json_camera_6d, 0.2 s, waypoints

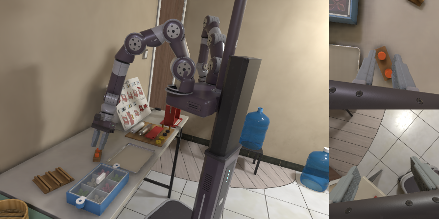R 315 -118 1549, 27 81 52, 51 34 -79, 94. L -306 165 956, -28 96 -4, -92 -25 31, 32. Base. Camera 575, 13 -94 -32
{"right": {"position": [0.315, -0.118, 1.549], "rotation": [0.821, -0.473, 0.320, 0.505, 0.339, -0.793], "gripper": 0.094}, "left": {"position": [-0.306, 0.165, 0.956], "rotation": [-0.292, -0.124, -0.948, -0.915, -0.252, 0.315], "gripper": 0.032}, "base": [0.000, 0.000, 0.000]}

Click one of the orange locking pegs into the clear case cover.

{"right": {"position": [0.315, -0.118, 1.549], "rotation": [0.821, -0.473, 0.320, 0.505, 0.340, -0.793], "gripper": 0.094}, "left": {"position": [-0.307, 0.175, 0.959], "rotation": [-0.293, -0.124, -0.948, -0.915, -0.252, 0.315], "gripper": 0.032}, "base": [0.000, 0.000, 0.000]}
